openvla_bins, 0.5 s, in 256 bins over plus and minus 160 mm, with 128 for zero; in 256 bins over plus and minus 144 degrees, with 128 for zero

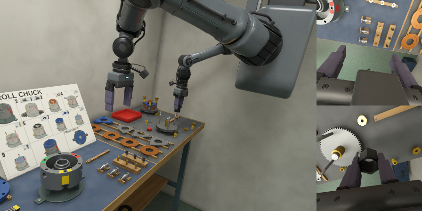R 125 8 1399, -14 95 28, 59 -15 79, 36. L -147 -2 819, -14 95 28, 48 -18 86, 94. Base. Camera 1376, 14 -95 -28

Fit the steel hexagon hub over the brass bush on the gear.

86 145 76 129 122 126 70 128 128 128 128 128 128 255 128 128 128
